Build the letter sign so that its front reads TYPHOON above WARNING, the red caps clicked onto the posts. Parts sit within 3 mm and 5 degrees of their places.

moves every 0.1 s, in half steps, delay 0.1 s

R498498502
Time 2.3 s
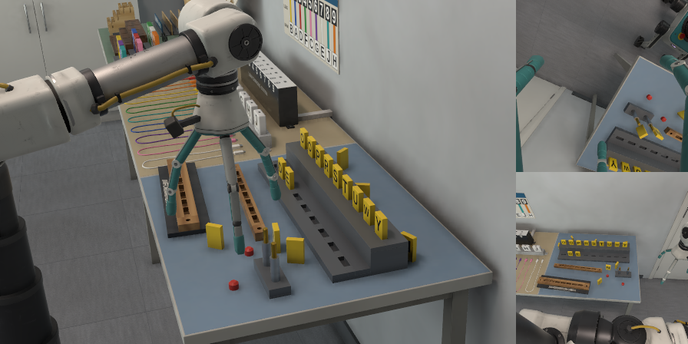C524 R483630498500600500481500598175t500404700i583548700m417548700e409572452

R508504501500496500500t500506500i495497500m505497500
R524516498500488500500t500512500i490494500m510494500
R545528493500470500500t500511500i490494500m510494500
R559538490500448500500t500511500i491495500m509495500
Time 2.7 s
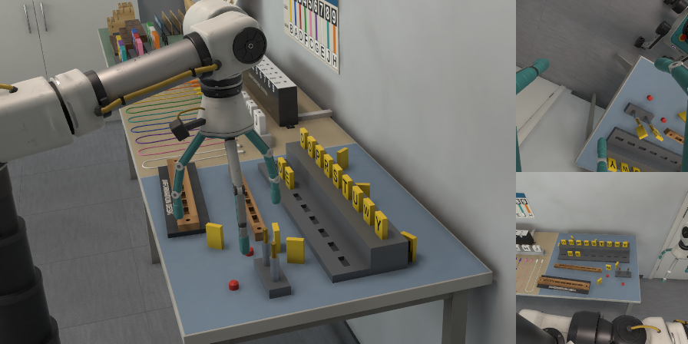C524 R485632498500600500477499597159t500414700i575543700m425543700e410573452

R569544489500430498500t500511500i490495500m510495500
R571546489498420498500t500511500i491495500m509495500
R571546489498414498500t500511500i491495500m509495500
R571546489498412498500t500511500i491494500m509494500
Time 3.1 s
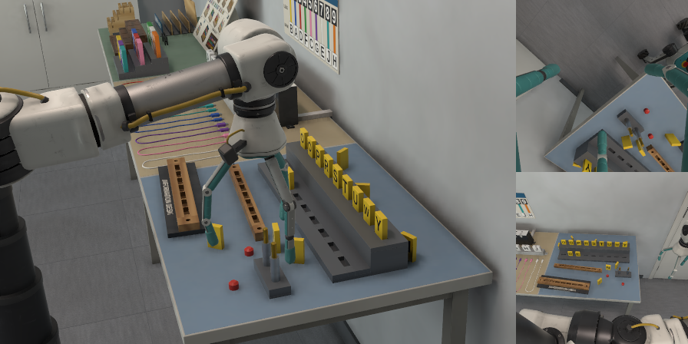C524 R497639496499600501442499582131t500428700i563536700m437536700e416576456

R571548487500412498500t500511500i491494500m509494500
R571548487500412498500t500511500i490494500m510494500
R571548487498412498500t500511500i490495500m510495500
R569550489498412498500t500511500i490495500m510495500
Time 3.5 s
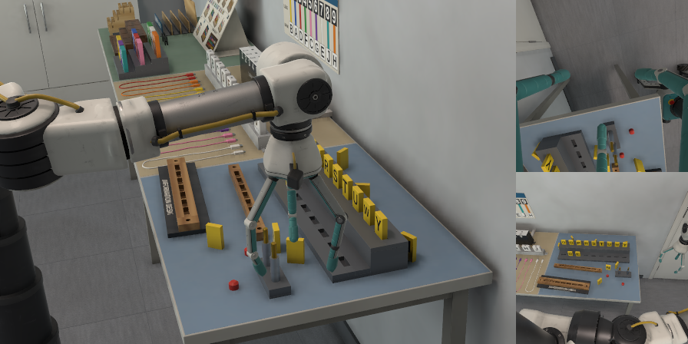C524 R509648493499600501410499544102t500444700i550529700m450529700e425579461

R569552489498414498500t500512500i490494500m510494500
R567554488500418498500t500512500i490494500m510494500
R557552490500434498500t500512500i490494500m510494500
R545548493500454496500t500512500i489494500m511494500
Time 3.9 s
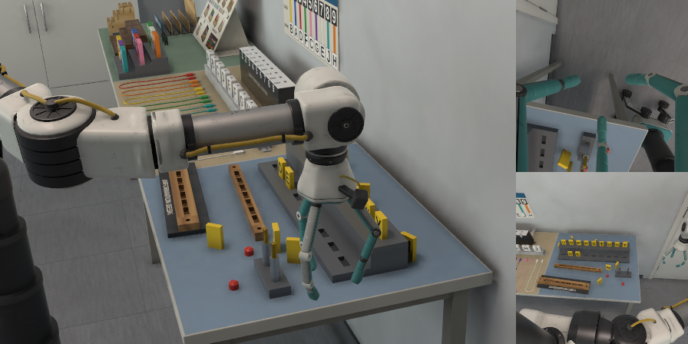C524 R521657491499600501400499497071t500460700i537521700m463521700e433583469

R528538496t500506500i490494500m510494500
R516526499498488498500t500504500i495497500m505497500
R506514500498496498500t500504499i497498499m503498499
Rt500502500i499499500m501499500
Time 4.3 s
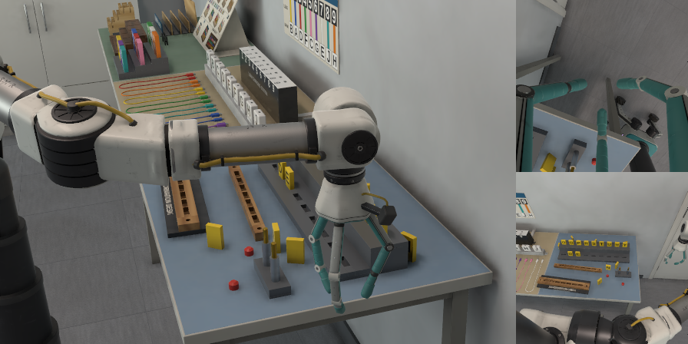C524 R526663490499600501402500482049t500469700i527515700m473515700e438585474

R498500502
Rt500499500
hold
hold
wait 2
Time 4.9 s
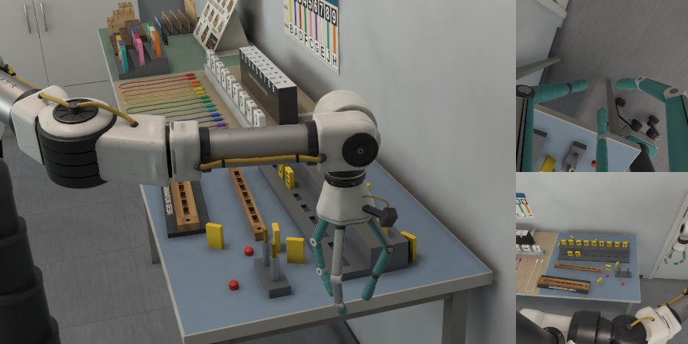C524 R527664490500600500402500482046t500470699i526515700m474515700e438586474

R496496502
R494494504
hold
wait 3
B501503500
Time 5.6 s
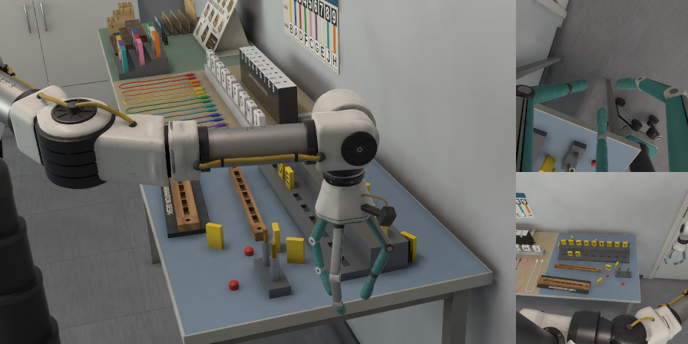C524 R526664490500600500402500482046t500470699i526515700m474515700e438586474

B505511501
B509521502
B513531503
B517539503
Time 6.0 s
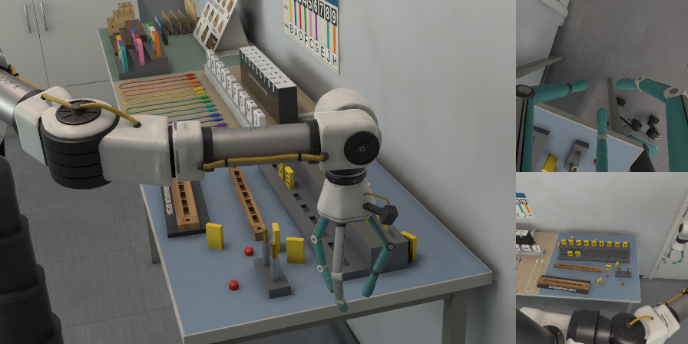C524 R528665494500600501402500482046t500470699i526515700m474515700e439586479

B520547504
B522552505
B524556505
B526559505
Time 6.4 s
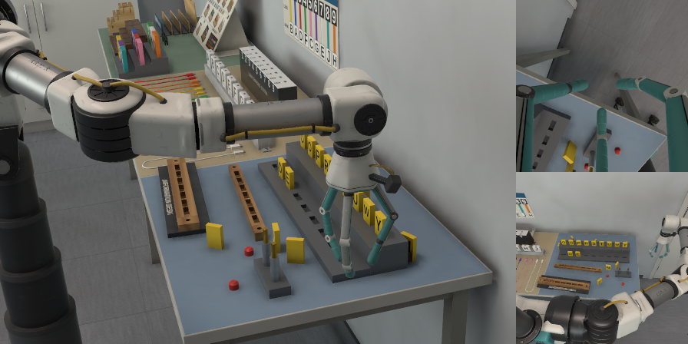C524 R533664518500600500402500480046t500470699i526515700m474515700e445585501

B526561505
B526560505
B525558505
B524555505
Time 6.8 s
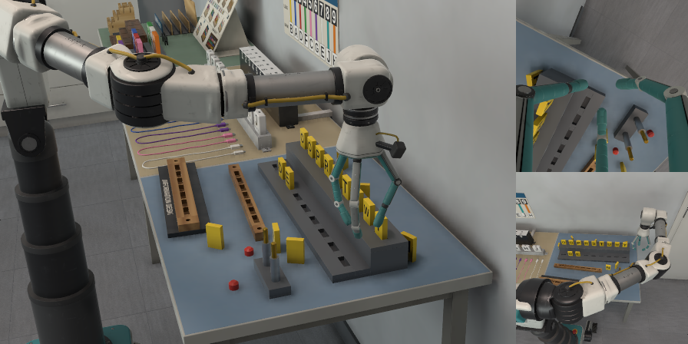C524 R540664550500600500402500479046t500470699i526515700m474515700e452586530

B522550505
B519544504
B515536503
B512527503
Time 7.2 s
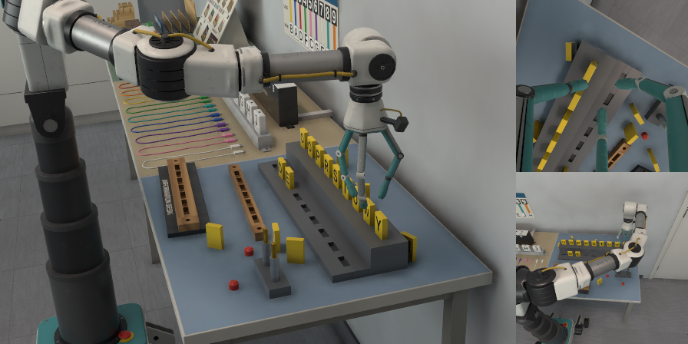C524 R546664576500600500403500477046t500470699i526515700m474515700e458586556

B508517502
B503508501
hold
hold
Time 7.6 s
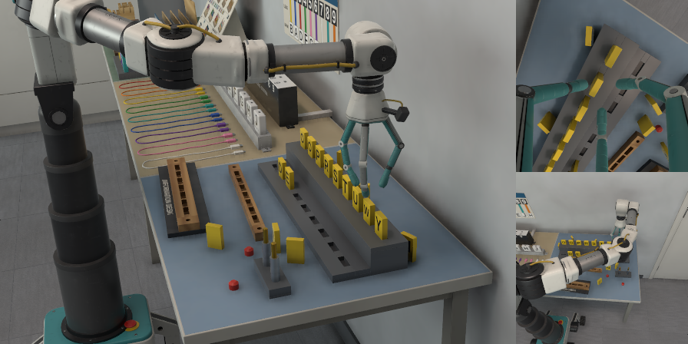C524 R548664586500600500403500477046t500470699i526515700m474515700e460586565

hold
hold
hold
hold
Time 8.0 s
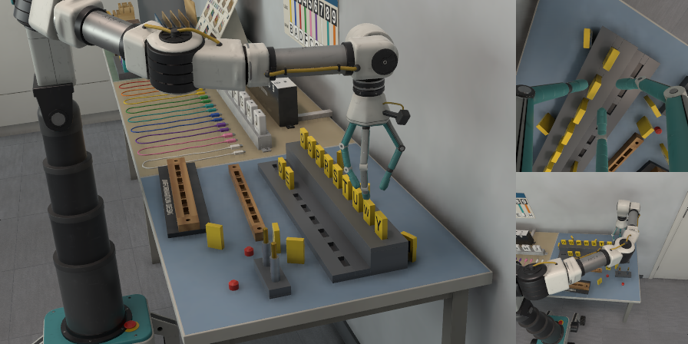C524 R548664585500600501403500477046t500470699i526515700m474515700e460586565

R495494505
hold
hold
R497512508t500501500i498499500m502499500
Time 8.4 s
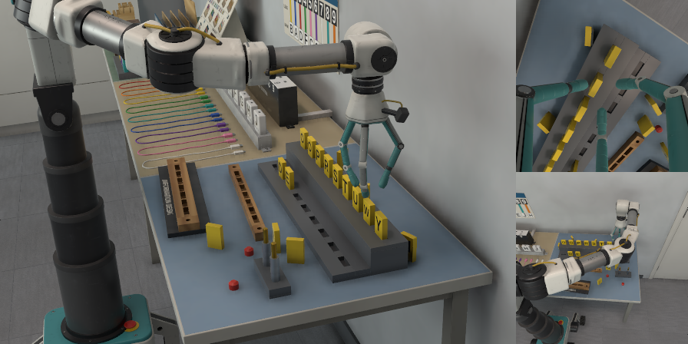C524 R548664586500600500403500477046t500470699i526515700m474515700e460586565

R496528514t500505500i495497500m505497500
R498546518500498500500m505497500
R498556518t500501500i499500500m501500500
R498558514t500504499i493496498m507496498
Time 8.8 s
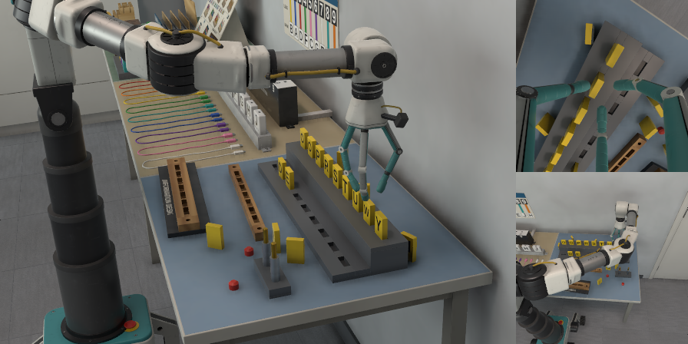C524 R548668587500600500403500477037t500475699i522512700m479512700e461587566

R497554508t500502500i499500500m501500500
R498538504t500503500i495497499m505497499
R498522502t500499501i502501501m497502501
R498508502
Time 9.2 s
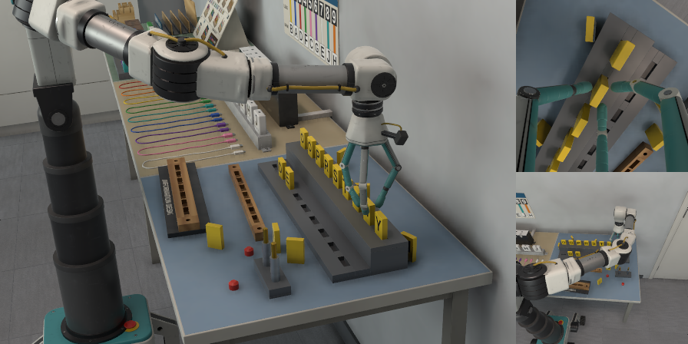C524 R548677589500600500403500476030t500477699i518510699m482510699e461591568

hold
Rm499500500
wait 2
R496498502t500506500i495497500m505498500
R496500502
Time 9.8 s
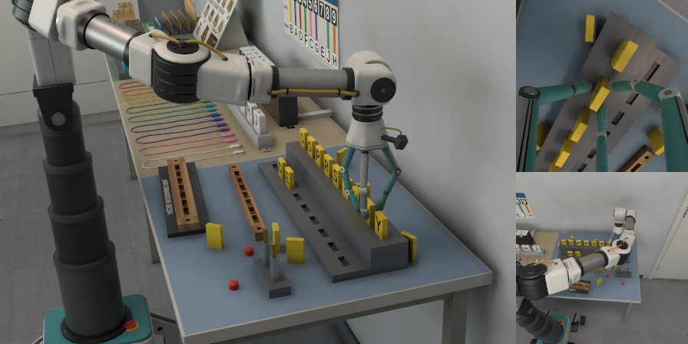C524 R548679589500600500403500476033t500477700i519511700m480511700e461592568

Rt500506500i495497500m505498500
Rt500506500i495497500m504497500
Rt500506500i495497500m504497500
Rt500502500i495497500m504497500
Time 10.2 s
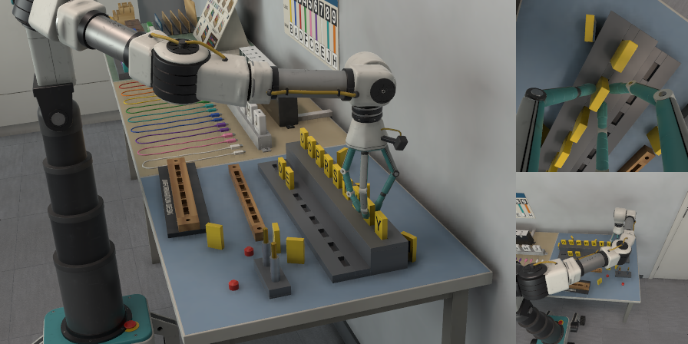C524 R548679589500600500403500476019t500484700i513508700m486509700e461592568

Rt500500499i500500499m505497499
R498492502m505496499
R498470502m505496499
R494442503m500499500
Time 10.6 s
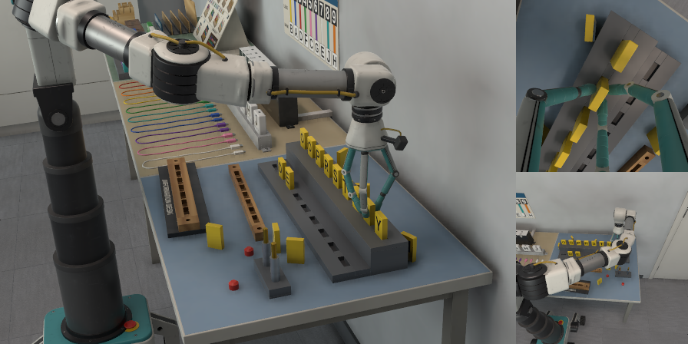C524 R548679589500600500403500476015t500484700i511507699m490507700e461592568

R484416512t500506498i494496498m504497498
R471406525t500511497i489493496m510493496
R451420543t500514495i486491494m515490493
R432442560i490492496m512490494
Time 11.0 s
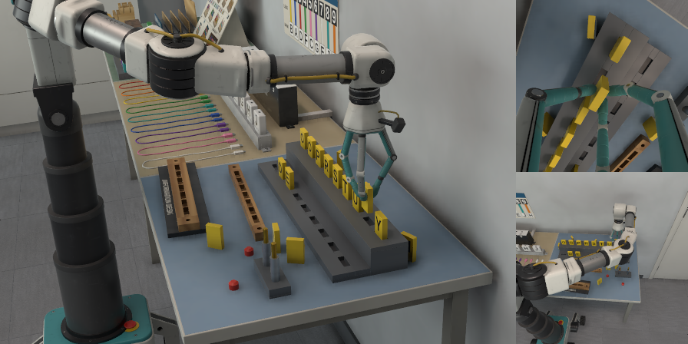C524 R547668590501600500403501476010t500485699i508506698m493506699e460588565

R410472578i491492496m510491495
R394494594500502500500t500512496
R383508603m509490495
R379514606
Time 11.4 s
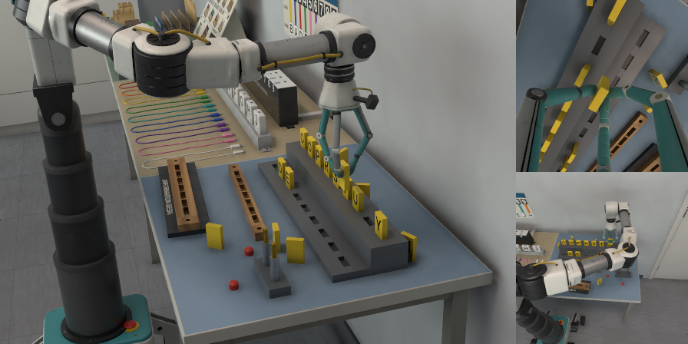C524 R532662604501600500403501477007t500486699i506506697m496506698e453586558

R376516608502502500500
R376516608502504500500
R376516608
R376516608502502500500
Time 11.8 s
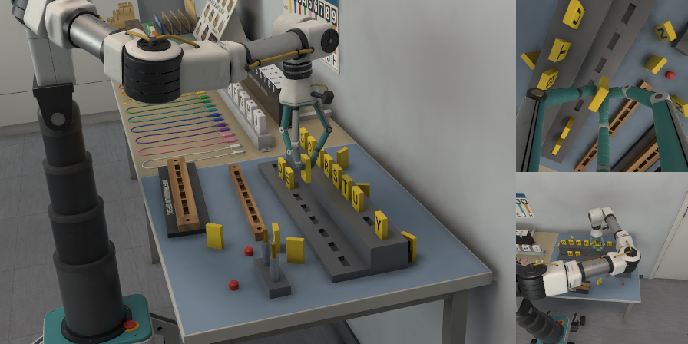C524 R513665621502600500402502478007t500486699i506506697m496506698e451588556

R376518608502502500500
R376516608e516522522
R376516608502504500500e523526531
R376516608e529532542
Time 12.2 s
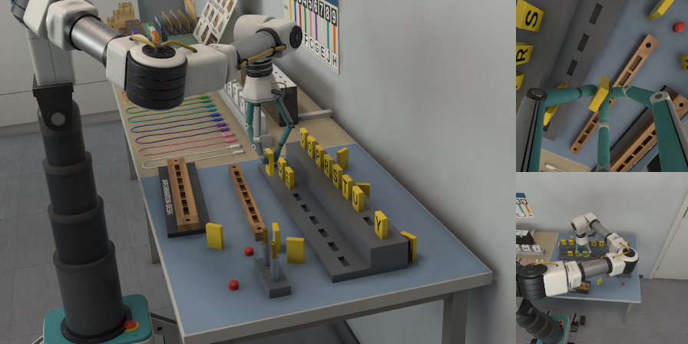C524 R495668637503600500402503479007t500486699i506506697m496506698e452591558

R378516608e534540552
R376516608500502498500i492491496m508489495e540544567
R378516608e541554579
R376516608500502498500e542558592
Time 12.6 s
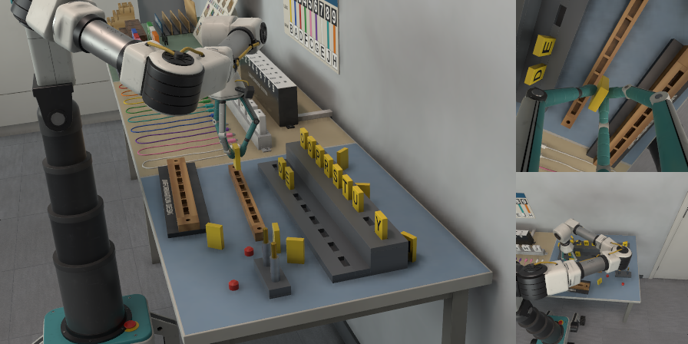C524 R476671655503600501402504481007t500486699i506506697m495506698e459597568

R378516608
R377516606500504500500
R379518605
R385522601
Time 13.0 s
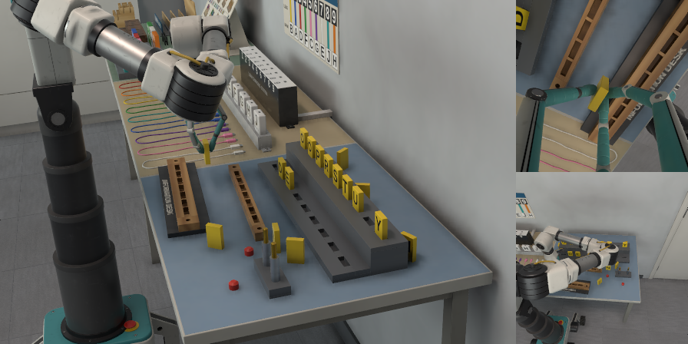C524 R456674673505600500402505482007t500486699i505506697m495505698e466608586

R406528584
R430532562502500500500
R457528537
R476522517
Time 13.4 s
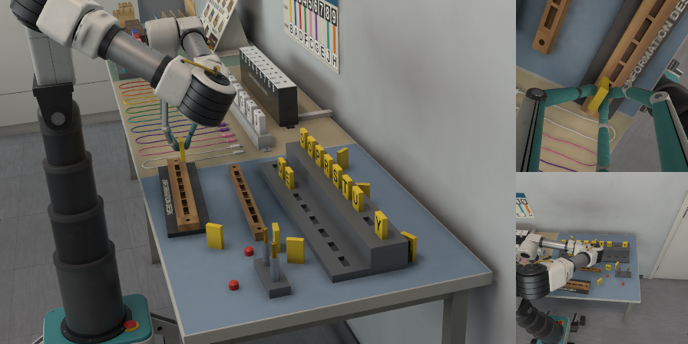C524 R440679688505600500402505483007t500486699i505506697m495505698e468618605

R489514507
Ri492490496m507488496
hold
Ri491493496m510492495
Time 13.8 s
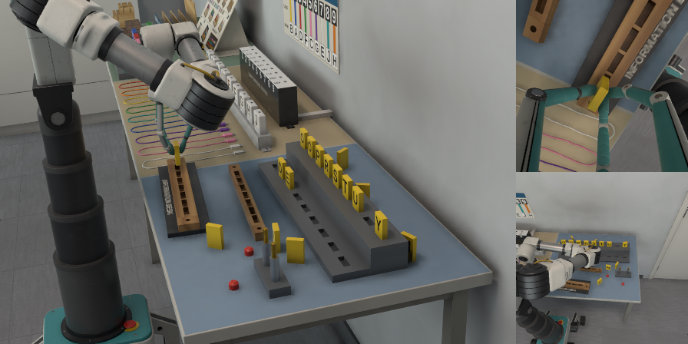C524 R437682690504600501402504483006t500485699i505505697m495505698e467621607

hold
hold
hold
hold
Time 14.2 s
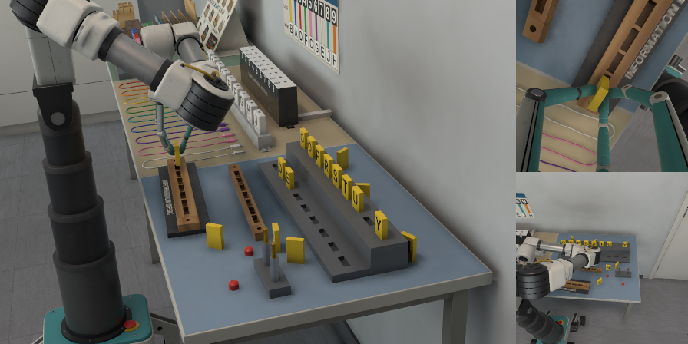C524 R438682690504600501402504483006t500485699i505505697m495505698e467621607

R500500502
hold
hold
R498498502498500498500
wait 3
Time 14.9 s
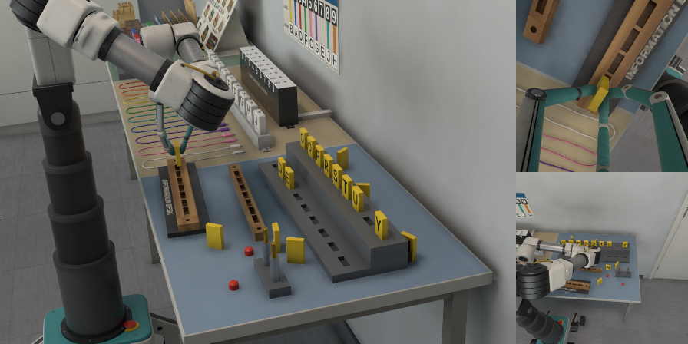C524 R438682690505600501402505483006t500485699i505505697m495505698e467621608

R496500500502500500500
R492502497504502498500
R489504495506502499500
R491506495
